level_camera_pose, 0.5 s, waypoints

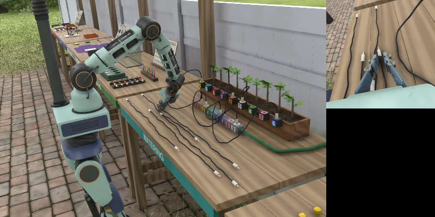R -72 712 1874, -35 71 61, 87 0 50, 21. Base. Camera 1595, -3 36 93, 100 9 0
R482678718465571561587500550021 B500500500

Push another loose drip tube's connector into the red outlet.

R480679721465571561587500550011
